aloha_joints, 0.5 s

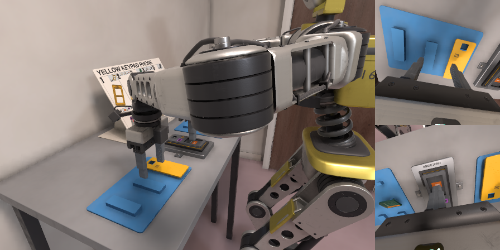R joints 85 -2 -97 86 -95 83 -88, 377 90 44, 0 0 -100, 7 100 0, 0. L joints 86 64 -96 108 -95 81 39, 415 299 52, 0 0 -100, -9 -100 0, 66. Torso joints 392. Base. Camera 157 700 362, 33 -86 -39, -93 -35 -2
[1.496, 1.125, -1.681, 1.882, -1.654, 1.408, 0.679, 0.60, 1.479, -0.026, -1.695, 1.492, -1.654, 1.441, -1.541, 0.00, 0.392, 0.000, 0.000, 0.000]

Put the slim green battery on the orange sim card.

[1.496, 1.124, -1.681, 1.880, -1.654, 1.408, 0.677, 0.60, 1.455, -0.037, -1.716, 1.489, -1.673, 1.421, -1.529, 0.00, 0.391, 0.000, 0.000, 0.000]
